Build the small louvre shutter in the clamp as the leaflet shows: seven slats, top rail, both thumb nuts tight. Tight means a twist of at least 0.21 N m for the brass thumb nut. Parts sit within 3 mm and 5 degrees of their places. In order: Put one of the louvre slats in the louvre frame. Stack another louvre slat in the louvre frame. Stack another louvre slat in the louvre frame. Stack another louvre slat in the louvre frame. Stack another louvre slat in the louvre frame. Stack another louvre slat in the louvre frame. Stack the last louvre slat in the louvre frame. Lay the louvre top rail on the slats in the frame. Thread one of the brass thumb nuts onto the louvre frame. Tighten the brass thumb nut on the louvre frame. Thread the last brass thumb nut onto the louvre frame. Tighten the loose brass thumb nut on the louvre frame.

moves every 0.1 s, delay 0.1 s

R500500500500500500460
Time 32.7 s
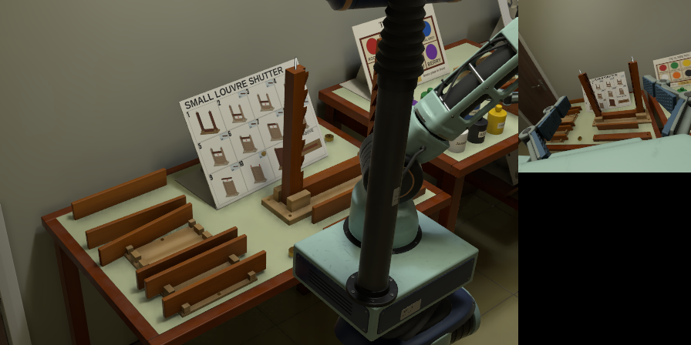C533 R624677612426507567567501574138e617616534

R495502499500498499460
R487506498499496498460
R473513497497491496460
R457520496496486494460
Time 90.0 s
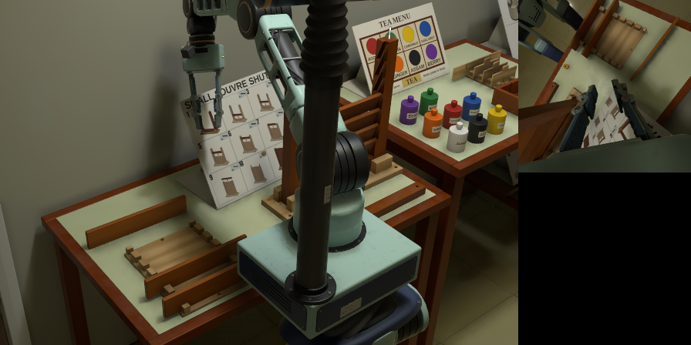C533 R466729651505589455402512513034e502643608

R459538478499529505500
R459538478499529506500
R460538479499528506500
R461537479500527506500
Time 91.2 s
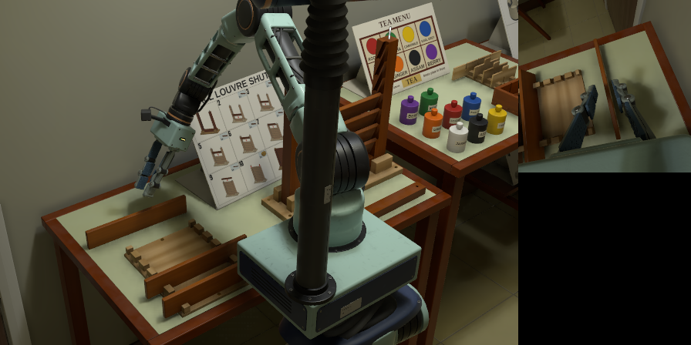C533 R430762632455584469443500582034e501641607

R492510493500500501492
R484519487
R480524485
R479527485
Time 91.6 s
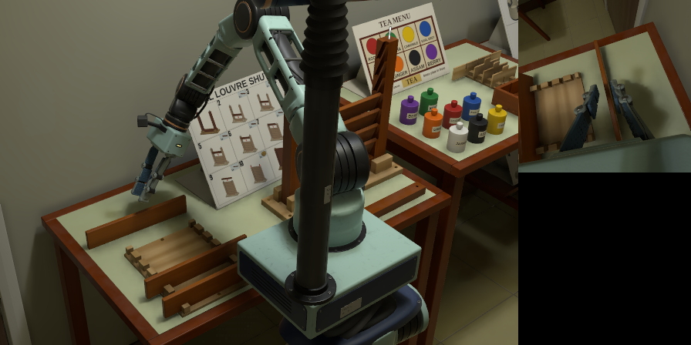C533 R426766630455583469443500582026e499644608

R482527487
R484526489
R487522491
R491516494
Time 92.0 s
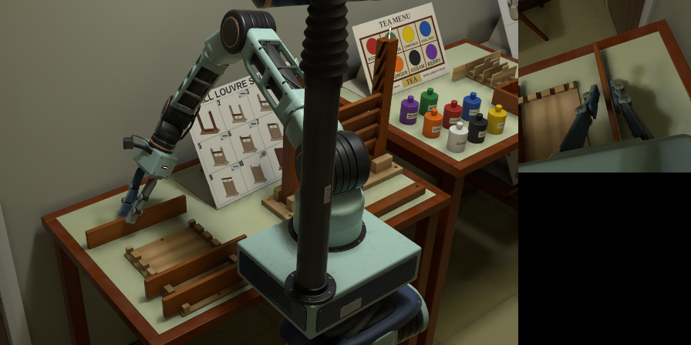C533 R418778624455583468442500582026e493653609

R495510496
hold
hold
hold
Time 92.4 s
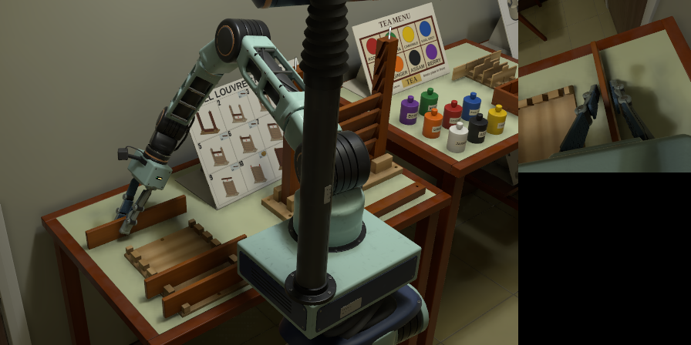C533 R415783622455583468443500582026e490657609

R500500500500500500475
hold
hold
hold
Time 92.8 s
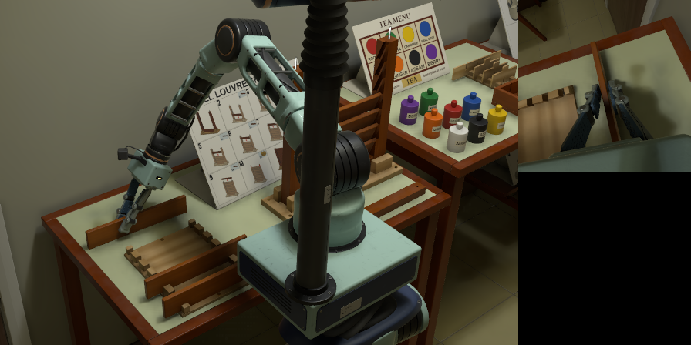C533 R415783622455583469443500582013e490657609

hold
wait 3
R500495500
R500489500
R501478497
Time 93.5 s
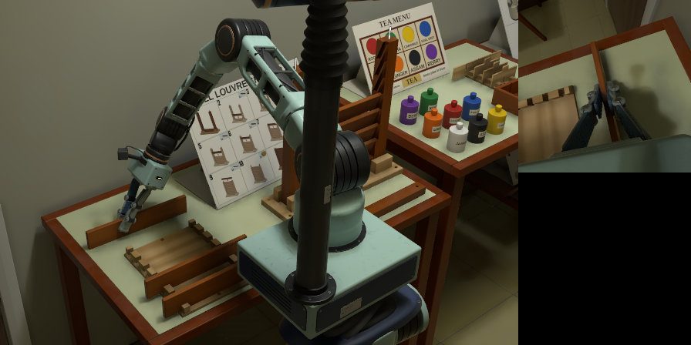C533 R415782622455583468443500582010e491656609

R503470492
R506462484501500501500
R509460475
R512460465500499501500
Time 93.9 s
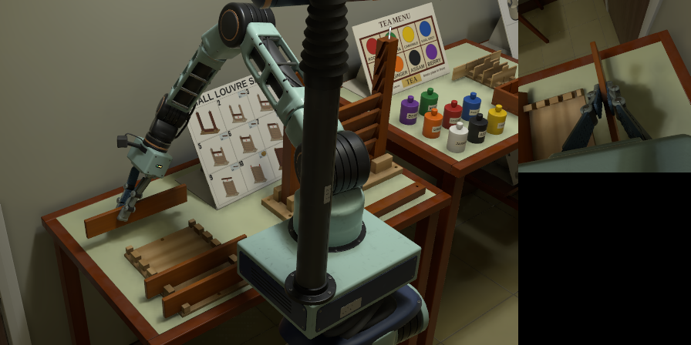C533 R416770618454583470443498582010e494645606

R514462457500499500500
R516465452501499500500
R517470451
R518473449500499501500
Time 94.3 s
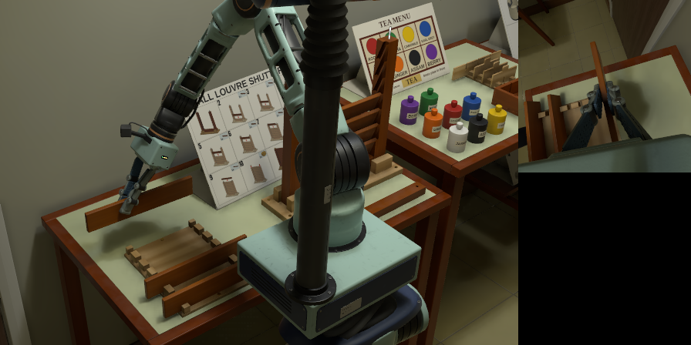C533 R422754601453583471443496582010e501626596

R519475450500500501500
R517479456
R513483464e515482482
R508489475
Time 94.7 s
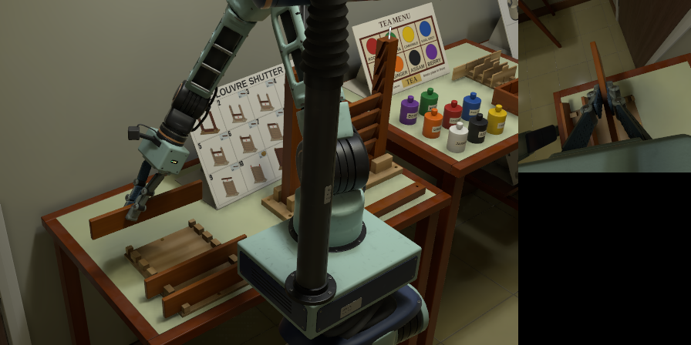C533 R430743580452583473443494582010e510612584

R505493486500500500500
R502497494
hold
hold
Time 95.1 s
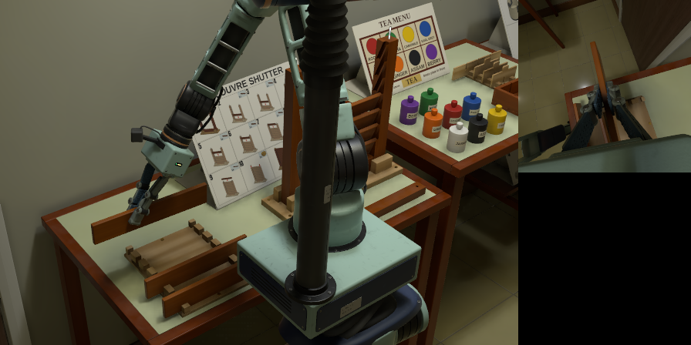C533 R432740572452583472443494582010e513609580

hold
hold
B500499500
B499496500
B498493500
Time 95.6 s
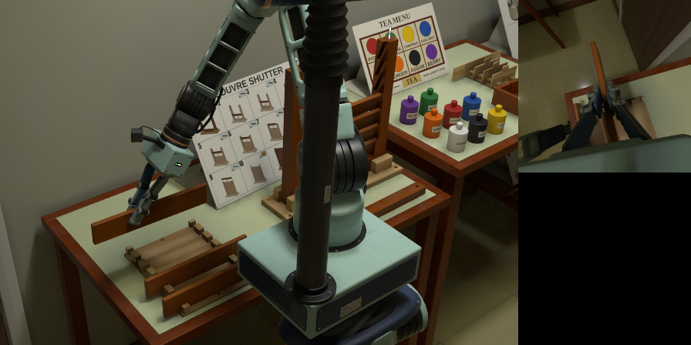C533 R432740572452583472443494582010e513609581

B498490500
B498488500
B497485500
B496483500
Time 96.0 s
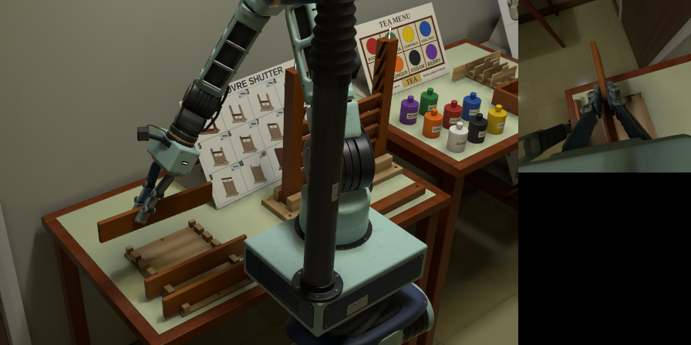C533 R436740574452583472443494582010e517609582

B495480500
B495478500
B495476501
B495473501
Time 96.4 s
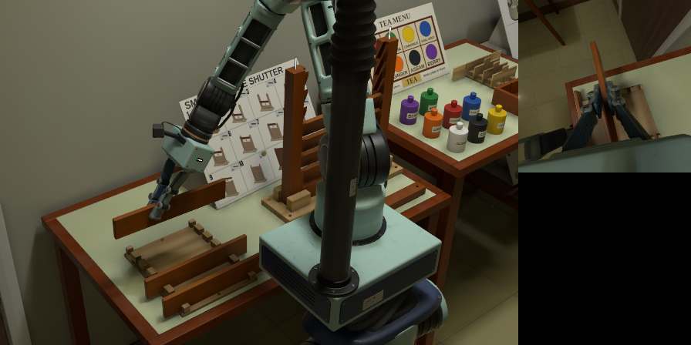C533 R444740578452583472443494582010e525609586

B494471500
B493469500
B493468500
B493466500
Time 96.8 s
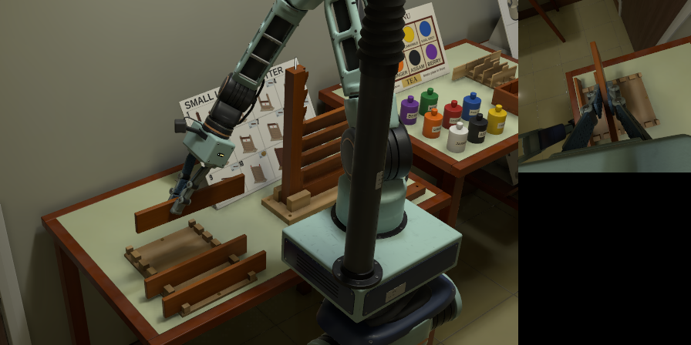C533 R455740583452583472443495582010e536609591

B492465500
B492463500
B492463500
B492461501
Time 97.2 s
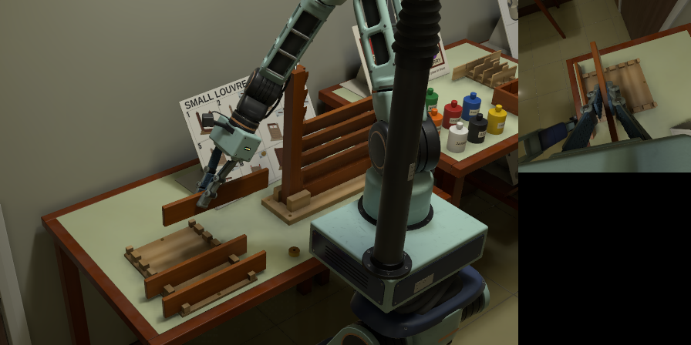C533 R470740589452583472443494582010e550609598

B491461501
B491460500
B491460500
B492460500
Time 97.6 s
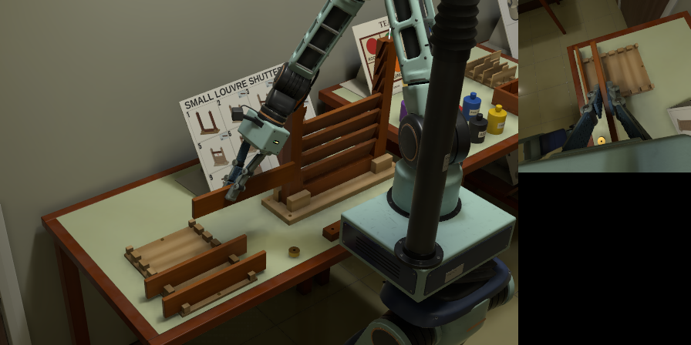C533 R485740596452583472443494582010e566609605

B492460500
B491460500
B491461501
B492461501
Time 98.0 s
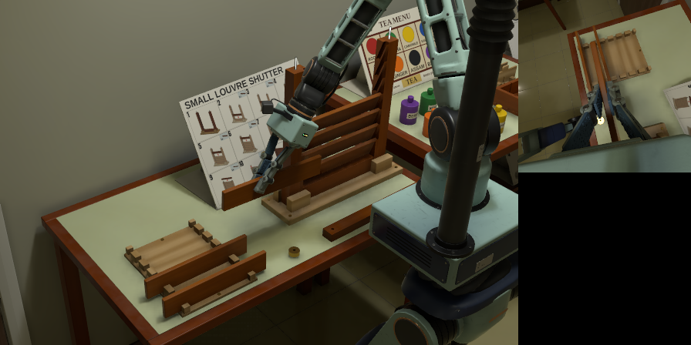C533 R501740604452583472443495582010e582609612

B492463500
B492463500
B492464500
B493466500
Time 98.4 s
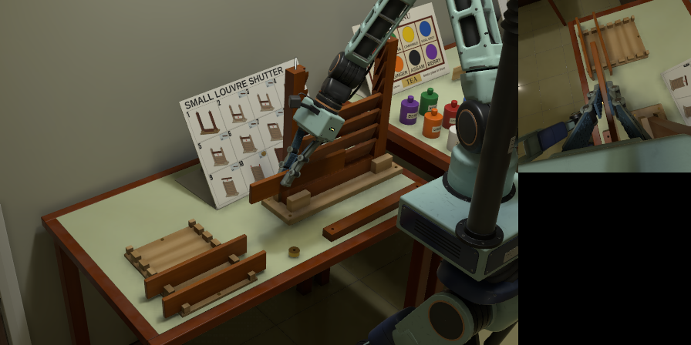C533 R517740611452583472443495582010e598609619

B493468500
B493470501
B494471501
B494473500
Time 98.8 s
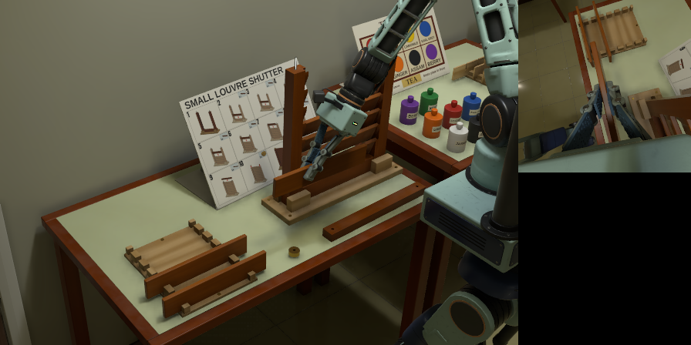C533 R530740617452583472443494582010e611609625

B495475500
B495478500
B496480500
B496482500
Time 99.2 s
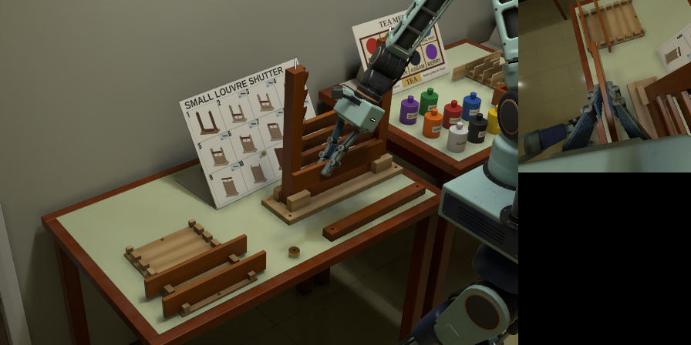C533 R540740621452583472443494582010e621609630

B497485500
B497487500
B498490500
B498493500
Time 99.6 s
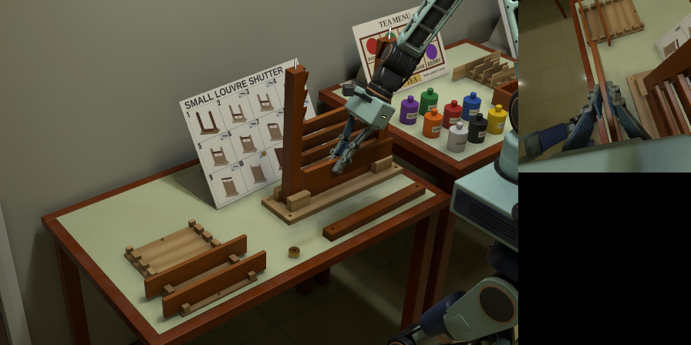C533 R546740624452583472443494582010e627609633

B499496500
hold
hold
hold
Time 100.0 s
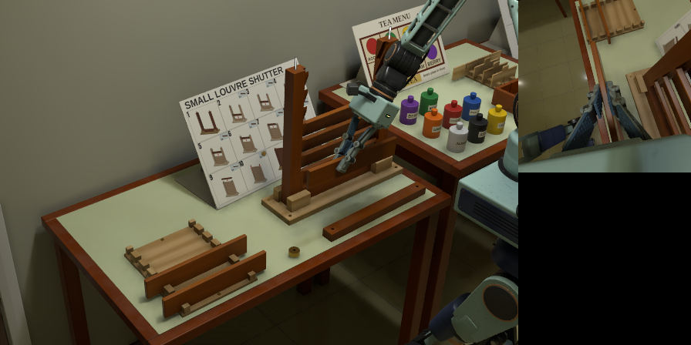C533 R548740625452583472443494582010e629609634

hold
R500499501
R502494505501500501500
R503487510502499502500
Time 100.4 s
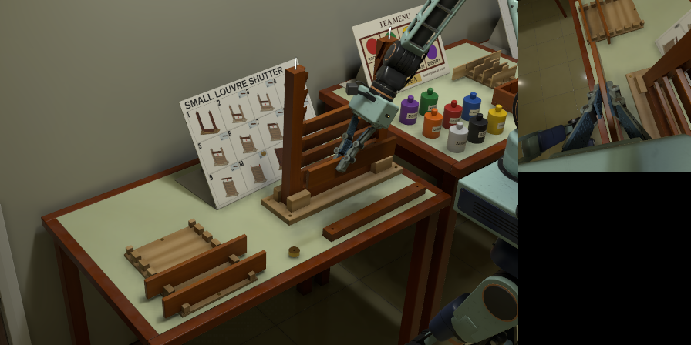C533 R548740626452583472443494582010e629609634

R506475520504499503500
R507466529506499504500
R508459535508499505500
R507458538508500506500
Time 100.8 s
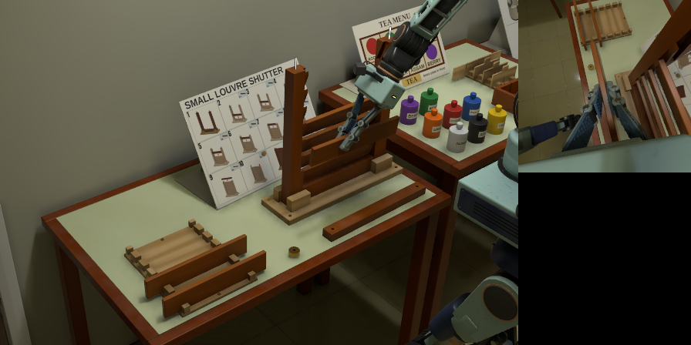C533 R551728635448582477442485580010e635603626

R504459541508500506500
R501463540507500506500
R499468537506500505500
R499474530505500504500
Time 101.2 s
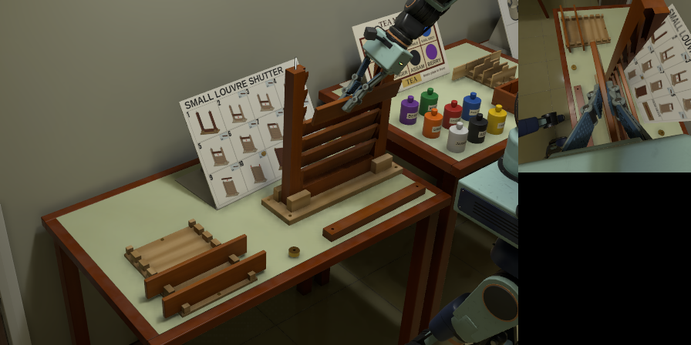C533 R553711652441579487444471578010e641598615

R498483521504500503500
R499490512
R499496505501501501500
hold
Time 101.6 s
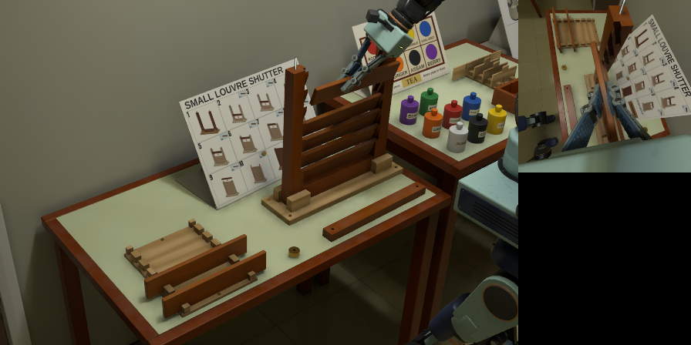C533 R552704660438578490445466576010e642598614

R500500500
hold
hold
R499500502
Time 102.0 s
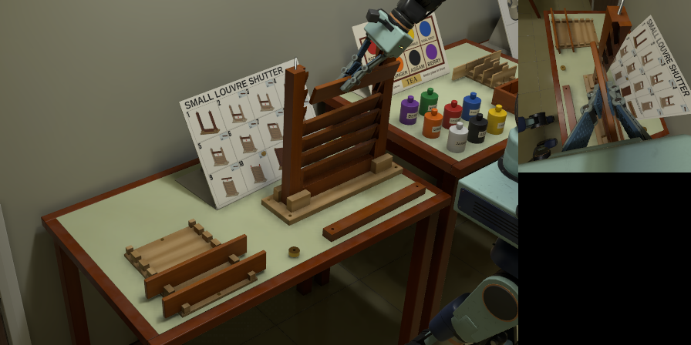C533 R552704660438578491446465576010e642598613

R497500503
R495500505
R494500506500501500500
R494500504
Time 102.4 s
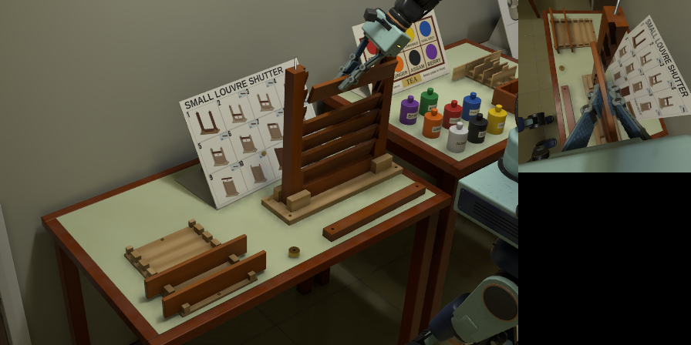C533 R551704662438578491446466576010e642598615

R494500502
R495501502501498499500
R496504504501497499500
R496510505
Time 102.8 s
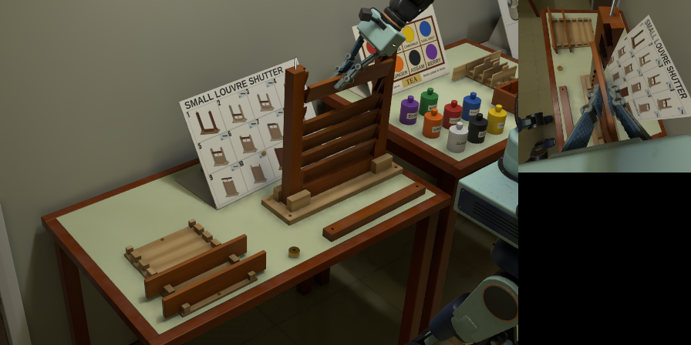C533 R548705663439578490444466575010e641599617

R496515506500499500500
R496521507
R495525508
R495524507
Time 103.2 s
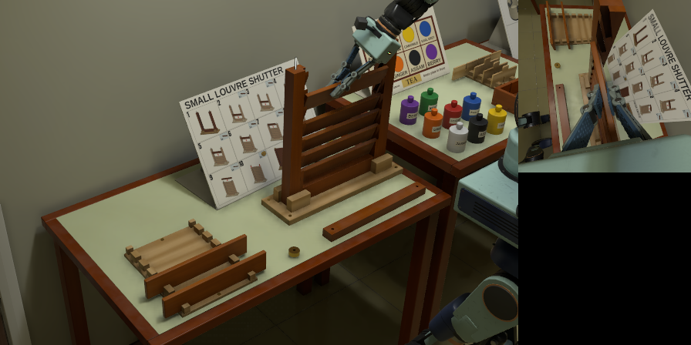C533 R547712666439578489443466575010e639602625

R496521506
R498514504
R499507503
R500503501
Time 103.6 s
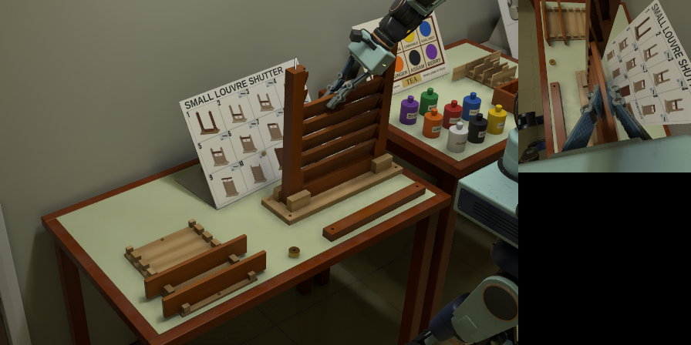C533 R545720668439578489443466575010e638607633

hold
hold
R500500500
hold
hold
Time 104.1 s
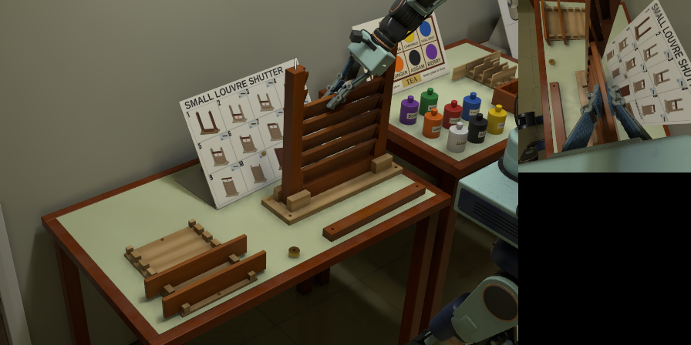C533 R545720668439578489443466575010e638607633

hold
R500500501500500500515
hold
hold
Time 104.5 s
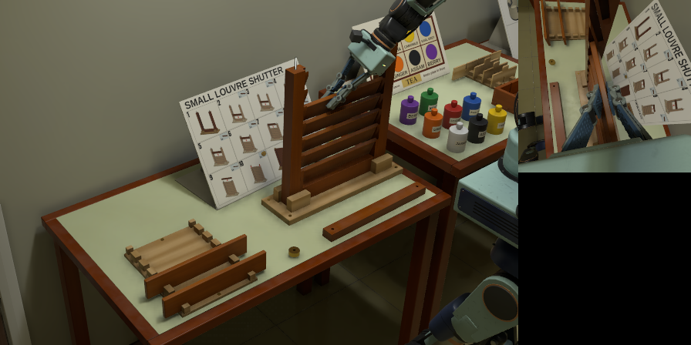C533 R545720668439578489443466575016e638607633

hold
R500498499
R502493497
R504485492500500500509
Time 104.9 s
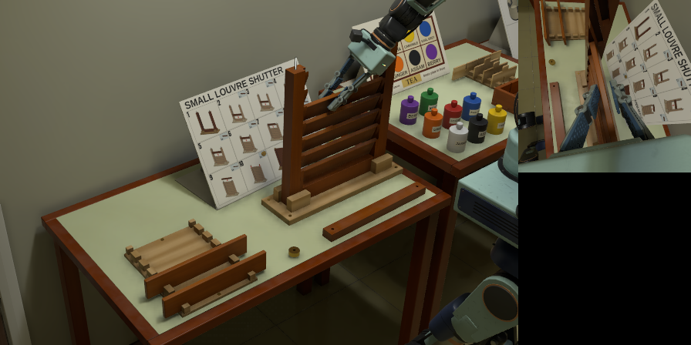C533 R545719668439578489443466575026e638607633

R506475485500500499500
R504472474499499499500
R497477459497498499500
R488488448496498498500
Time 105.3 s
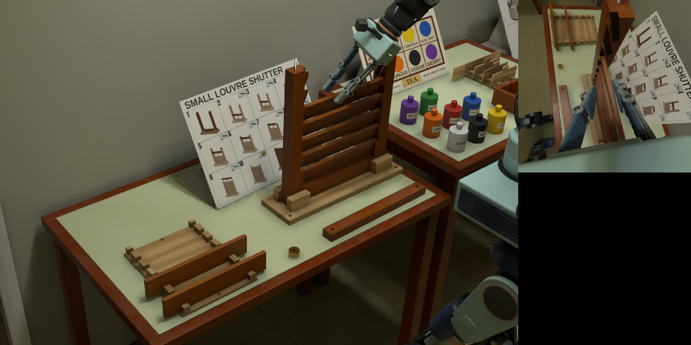C533 R547709660439579488442467575035e639601622

R478499443495498497500
R471509444495498497500
R466517450494498498500
R462523454494499498500
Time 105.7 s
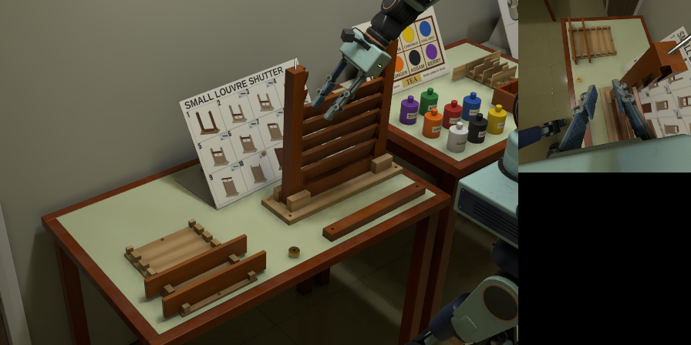C533 R537710636443580481439474575035e636598614

R458528458495500498500
R456530462496500498500
R455533464496500498500
R455535467496501498500
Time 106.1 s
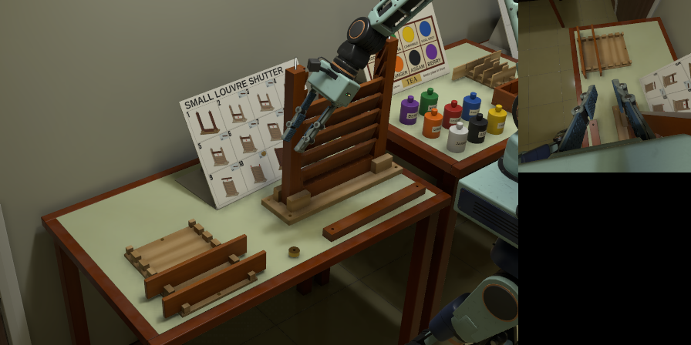C533 R518722618446580475438483576035e621605622

R454537469496501498500
R454537470496501498500
R454537472496501498500
R454537473496502498500
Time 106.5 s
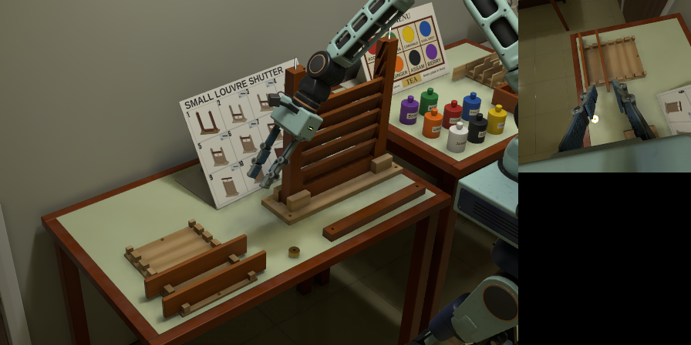C533 R499738604450581470438490578035e599618625

R453539473496502497500
R456536474497501498500
R461532477498501499500e466539485
R470524484498501499500e476532488
